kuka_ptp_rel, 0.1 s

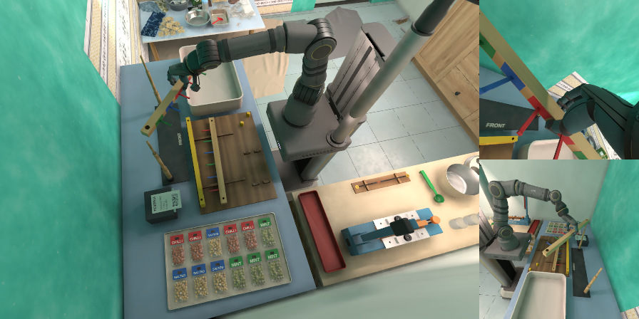R joints -50 10 -53 93 -24 47 44, 542 -58 365, 6 -13 -99, 82 -56 13, 21, tips 14 23 105, 17 57 105, 3 57 105. Torso joints 539. Base. Camera 492 569 1001, -13 -42 -90, -97 23 3

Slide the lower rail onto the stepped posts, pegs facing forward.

PTP_REL {A1 4.22, A2 1.01, A3 2.50, A4 -1.58, A5 5.53, A6 -1.60, A7 -8.03}
GRIP(6.6)
